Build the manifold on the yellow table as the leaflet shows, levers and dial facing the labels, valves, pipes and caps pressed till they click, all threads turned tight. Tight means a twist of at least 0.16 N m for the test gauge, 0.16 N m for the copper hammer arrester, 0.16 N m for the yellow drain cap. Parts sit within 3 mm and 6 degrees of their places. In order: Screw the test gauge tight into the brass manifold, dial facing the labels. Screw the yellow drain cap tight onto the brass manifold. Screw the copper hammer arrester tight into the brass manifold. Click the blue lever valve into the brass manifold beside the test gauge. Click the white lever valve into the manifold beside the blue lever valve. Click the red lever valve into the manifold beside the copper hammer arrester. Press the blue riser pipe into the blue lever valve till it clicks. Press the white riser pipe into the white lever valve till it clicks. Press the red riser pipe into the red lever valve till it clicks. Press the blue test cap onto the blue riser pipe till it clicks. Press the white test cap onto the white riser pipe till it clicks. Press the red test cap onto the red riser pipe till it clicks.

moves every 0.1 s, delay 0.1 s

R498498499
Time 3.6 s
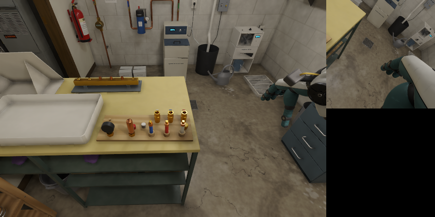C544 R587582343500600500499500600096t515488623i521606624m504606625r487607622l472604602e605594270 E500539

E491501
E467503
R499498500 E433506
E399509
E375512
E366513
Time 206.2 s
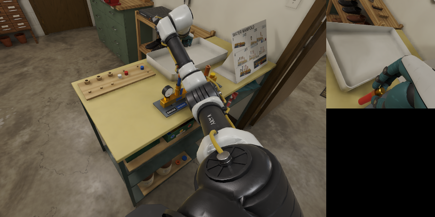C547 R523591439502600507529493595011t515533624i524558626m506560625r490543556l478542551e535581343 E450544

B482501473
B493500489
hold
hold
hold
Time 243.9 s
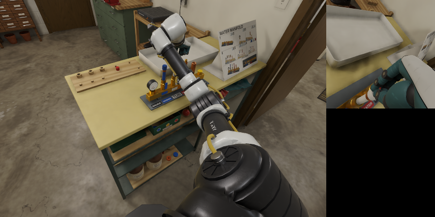C546 R520595430501600507541493591000t516546623i525552626m505549624r490540560l479540554e541588341 E450544

Rl500501498
hold
Rr500501499l500501499
R499501497
Rr500501499
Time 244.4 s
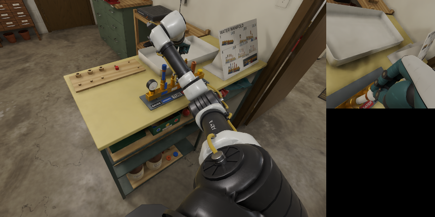C547 R520594428502600505541495591000t516545623i524551626m505549624r490541557l478541551e540587340 E450544

Rr500501499
R498501498
R496501498
hold
hold
hold
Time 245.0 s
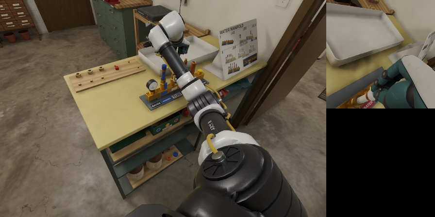C547 R519594428502600505541495591000t515545623i524551626m505549624r490542556l478542551e538588340 E450544

R500495498
R500489499t501510496
R501483499500503500500t501503498i499499499m501501499r500500502l500499501
R502482499500507500500t500489500i500511500m501513501r500498506l501499503
R506486501500512500500t499480501i500519501m501520501l501497506
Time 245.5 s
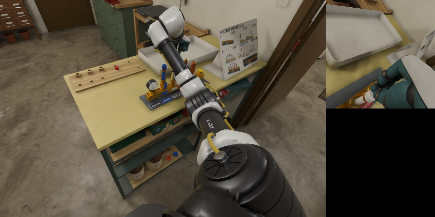C547 R519590428502600505544495590000t516544623i524552626m506551624r490542557l478541552e537586340 E450544

R511491503500516500500t499480501i500518500m500518501r500499507l501498507
R514496504500518499500i500510500
R514498504500518499500t500495500r500500502
R513499503500516499500r500500502
R510499502500513500500
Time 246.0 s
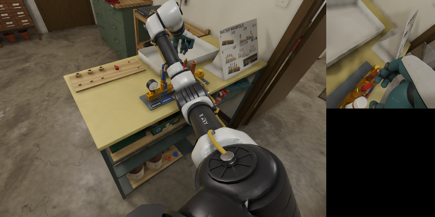C547 R525588430503600503567495574032t515523624i524570626m506570625r490541565l479539559e527582343 E450544

R506499500501508500500
R503498499
hold
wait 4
R500499498
hold
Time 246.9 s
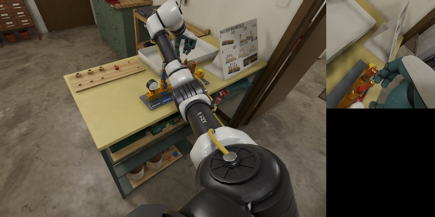C547 R527588431504600504574495567033t515523624i524570626m506571625r490540566l479539559e525580343 E450544

hold
hold
B502498503
B509491513
B519481528
B530472543
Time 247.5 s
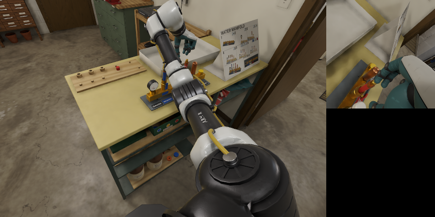C547 R527588432504600504574495567033t515523624i524570626m506571625r490540566l479539559e525580345 E450544

B538465554
B544460561
B547457566
B548457568
B545459565
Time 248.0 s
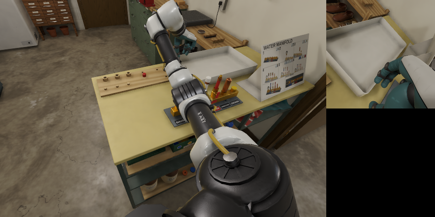C547 R527589431503600504574495567033t515523624i524570626m506571625r490540566l479539559e524580343 E450544

B540464557
B532470547
B524478535
B512488519
hold
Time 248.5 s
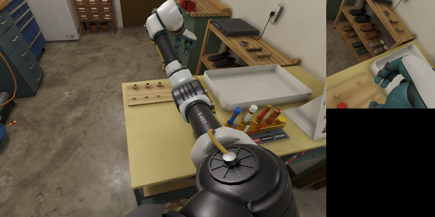C547 R527589430504600503574495567033t515523624i524570626m506571625r490540566l479539559e526580341 E450544

hold
hold
hold
hold
hold
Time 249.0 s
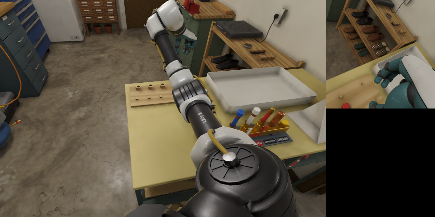C547 R527588431504600504574495567033t515523624i524570626m506571625r490540566l479539559e525580344 E450544

hold
hold
hold
hold
R501513498
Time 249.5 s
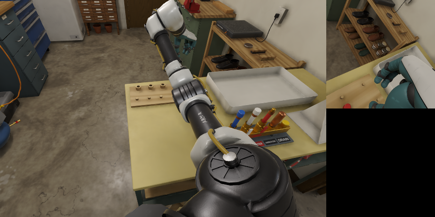C547 R527588431504600504574495567033t515523624i524570626m506571625r490540566l479539559e525580343 E450544

R503528498
R504541498
R504545499
R503547498
R503547498
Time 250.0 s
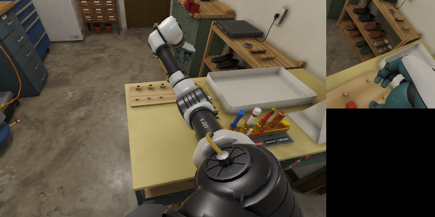C547 R528604431504600504574495567033t515523624i524570626m506571625r490540566l479539559e530587340 E450544

R503548498500501500500
R503546498
R502541498
R502532498
R501518498
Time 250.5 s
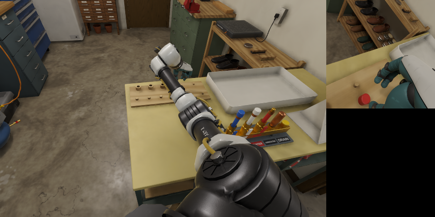C547 R530628431504600503574495567033t515523624i524570626m506571625r490540566l479539559e532595335 E450544

hold
hold
hold
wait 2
R500497499
hold
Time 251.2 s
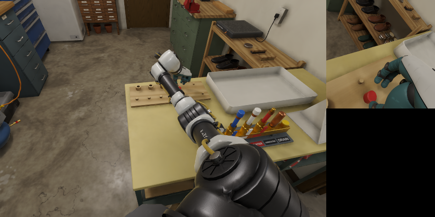C547 R530633431504600504574495567033t515523624i524570626m506571625r490540566l479539559e532597334 E450544

hold
hold
R500504497
R499511496
R499515496
R500512497
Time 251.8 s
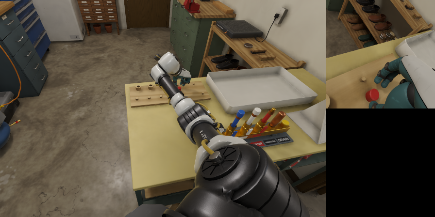C547 R530636431504600503574495567033t515523624i524570626m506571625r490540566l479539559e532598334 E450544

R501507498
hold
hold
Rt500505500i500493500m500495500
hold
Rt500505500i500493499m500495500
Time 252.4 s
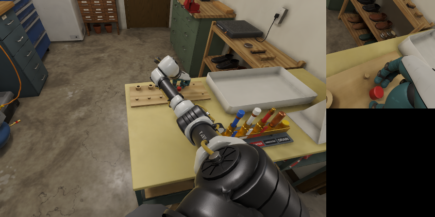C547 R530640431504600504574495567031t515524624i524569626m506569625r490540566l479539559e531599333 E450544

Rt500504500i500493499m500495500
Rt500504500m500495500
Rt500504500i499495500m500495500
Rt500501500i499500500m500499500
R500498498t501506498i499498499m500498498r500500499
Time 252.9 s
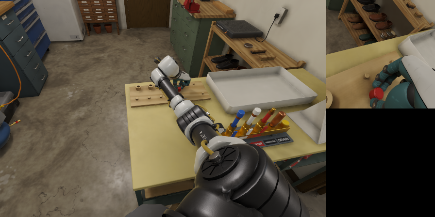C547 R530640431504600504574495567018t515528625i524560626m506562626r490540566l479539559e531599333 E450544

Rt501512496i499495498m500496497r500500497l500500498
Rt501515495i499493497m500494497l501500497
R500496498i499493498r500500497
R500488498t501512497m500493498r500500497l501501497
R500477498
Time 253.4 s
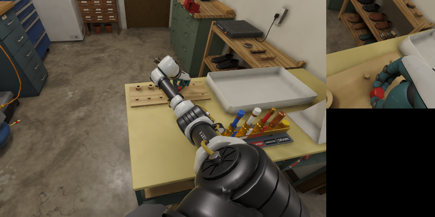C547 R530639430504600503574495567015t515531624i524559625m506562625r491540563l479539557e531599333 E450544

R500465499500497500500r500500497l500500498
R500458498500494500500r499500497l500500498
R500452498500492500500
R500449497500492500500t501513496r500501497l500501498
R499447497500492500500
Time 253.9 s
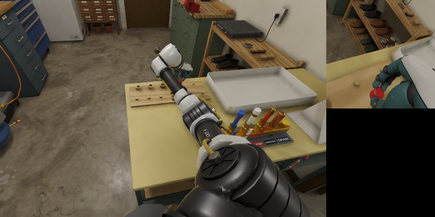C547 R529623430504600504570495572015t515530624i524559625m506562625r490540559l479540553e536595335 E450544

R499447496500491500500
R498447495500491500500r499501499l500501499
R498447494500491500500
R497455494500493501500
R498463495500494501500r500501499
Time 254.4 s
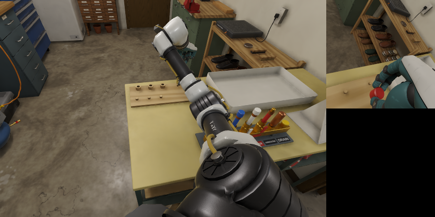C547 R529597429503600504558494581015t515531624i524559625m506562625r490542557l478541551e541587339 E450544

R499477497
hold
hold
hold
hold
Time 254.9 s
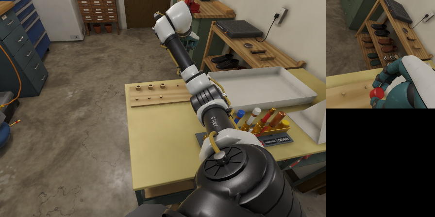C547 R528588428502600504553495584015t515531624i524559625m506562625r490542556l478541551e541583341 E450544

hold
hold
R500498498 B494502496
B483506489
B470511481
B458515474
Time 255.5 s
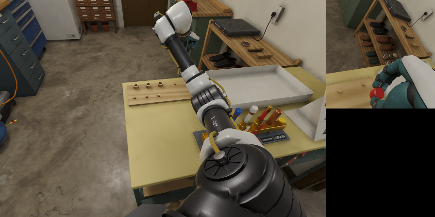C547 R529589427503600504554495584015t515531624i524559625m506562625r490542556l478541551e541583340 E450544

B449518468
B442520463
B438522461
Rt500512497 B436523460
B439523461
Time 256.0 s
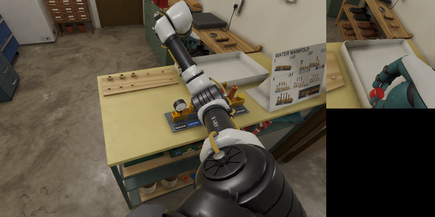C547 R528588428502600504554495584015t515531624i524559625m506562625r490542556l478541551e538583344 E450544

B443521462
B449519467
B455515476
B468511481
B482507487
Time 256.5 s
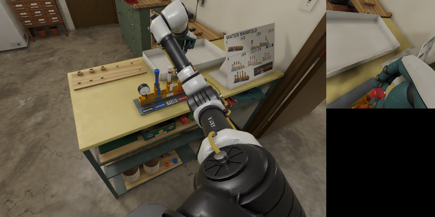C547 R522587426501600505554495584015t515530624i524559625m506562625r490542556l478541551e528584341 E450544

hold
hold
R498503505499500499500
hold
hold
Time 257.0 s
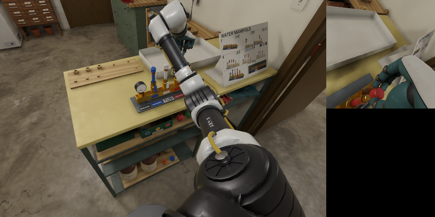C547 R523588425502600504554496584015t515530624i524559625m506562625r490542556l478541551e531585338 E450544

hold
hold
hold
hold
hold
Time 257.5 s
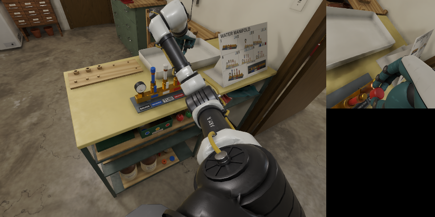C547 R523587425502600504554495584015t515530624i524559625m506562625r490542556l478541551e531585339 E450544

R495507501500500500500
R493515503
R493516503
R496511502
R497508501
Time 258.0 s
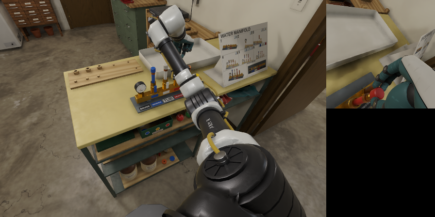C547 R522592426502600504554495584015t515530624i524559625m506562625r490542556l478541551e531586338 E450544

R497508500
R497508500
R497507500
hold
hold
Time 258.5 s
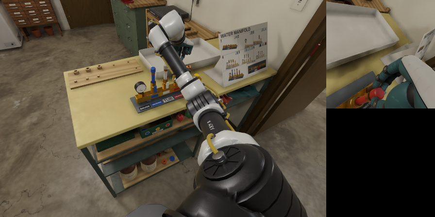C547 R522595426502600504554495584015t515530624i524559625m506562625r490542556l478541551e532588337 E450544

hold
hold
hold
R497502501
R496503502
R495504502
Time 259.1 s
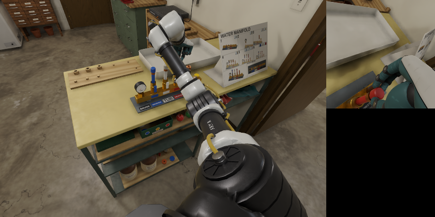C547 R522596426502600504554495584015t515530624i524559625m506562625r490542556l478541551e532588337 E450544

hold
hold
hold
R496504501
R496507501t501510498i499496499m499495498
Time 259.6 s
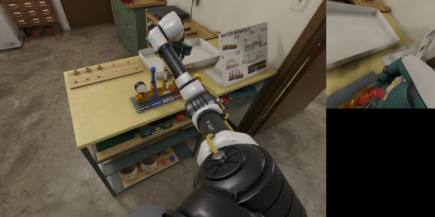C547 R521596427502600504554495584015t514530624i524559625m506562625r490542556l478541551e531588337 E450544

Rt501503499i500499499m500498499
R497502501t500499500i500501500m500501500
Rt500497500i500503500m501503500
R497499500t500495500i500505500m500505500
R498493500t500493500i500510500m500507500r500500503l500500503
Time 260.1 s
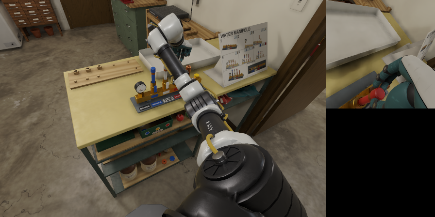C547 R521598427502600504554495584020t514528624i524561625m506564625r490542556l478541551e531589337 E450544

R498486500t501497500i500508500m500505500r500499504l500499503
R498488499r500498507l501498506
R498493499r500499504
Rr500501503l500500503
R497500500r500500502l500500502
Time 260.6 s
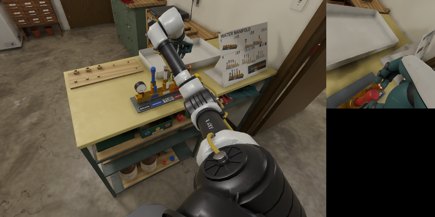C547 R521593427502600504554495584031t515524624i524570625m506570625r490541563l479539557e530587338 E450544

Rr500500502l500500502
Rt500505500i500496500m500495500r500499502
hold
Ri500496500m500495500r500499501
Rt500504500i500496500m500495500
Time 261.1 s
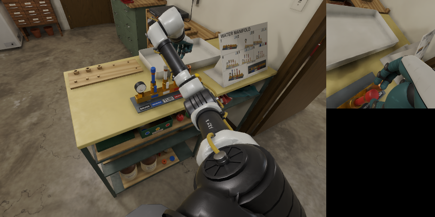C547 R521593427502600504554495584023t515528624i524566625m506566625r490540566l478539559e530587338 E450544

Rt500504500i500496500m500495500
Rt500504500i500496500m500495500
Rt500504500i500496500m500495500
Rt500504500i500496500m500495500
Rt500504500i500496500m500495500
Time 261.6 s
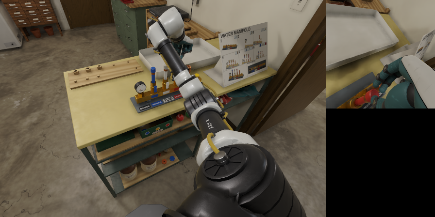C547 R521593427502600504554495584011t515533624i524560625m506558625r490540566l478539559e530587338 E450544

Rt500504500i500495500m500495500
Rt500504500i500495500m500495500
Rt500504500i500495500
Rt499504500i500495500
Rt499504500
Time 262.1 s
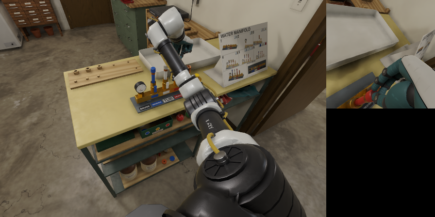C547 R521593427502600504554495584000t516539624i524553625m506551626r490540566l478539559e530587338 E450544

R498505500t500504499i499498499m500497499
R498512500t501509496i498496498m499495497r500500498l501500498
R497516500t501509497m499495498r500500497
R497518500t501506498i499497499m500497498r500500497l501500497
R497522501t501510497i499495499m500495498r500500497
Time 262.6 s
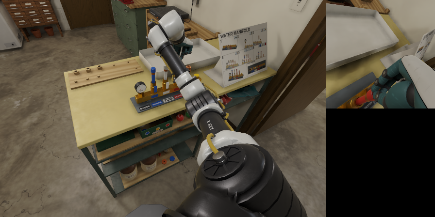C547 R521595427502600506554494584000t515542624i523550625m506550625r490540564l479539557e532588339 E450544

R497526502t502513495i499494498m500494497r500500497l500500498
R496528502r500500497l500500498
Rr500500497l500500498
R496523502r500501497l500501498
R495512501l500501498
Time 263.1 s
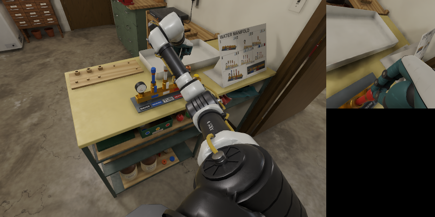C547 R522595429502600507554493584000t516543623i524550625m507550625r490540559l479540554e532588340 E450544

R495507501r500501498l500501498
R495506500l500501498
R496506499r499501499
Rl500501499
Rr500501499
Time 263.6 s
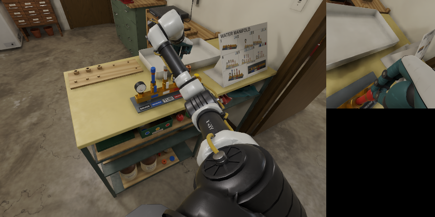C547 R521595427502600505554495584000t515543623i524550625m507549625r490541557l478541551e531588338 E450544

R497505499r500502499
R497500500
R497493500t501512496i498495498m499495498
R496484500t500501499i500504500m500504500r500499502l500499501
R496476497t500481502i502519502m502521502r500499504l501498505
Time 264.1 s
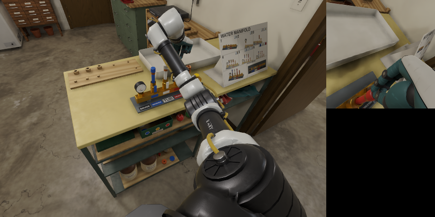C547 R521593426502600504554495584000t515543624i524550625m507550625r490543556l478542551e531587338 E450544

R495471489t500468501i501527501m501527501r500497507l501498507
R495470482t499469501i500528500m499528500r500498507
R494476478i498517499r500499505l500499504
R493485479t500493499i499508499r500500502l500500502
R494494488r500500502l500500501
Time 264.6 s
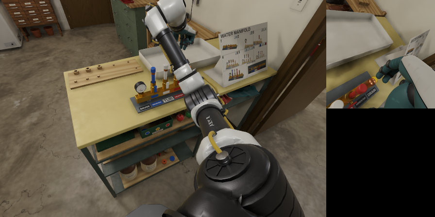C547 R520580418502600505554495584058t515510625i524583626m506583626r490540565l478539559e530584340 E450544

R495498497r500500501
hold
hold
hold
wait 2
R497499502
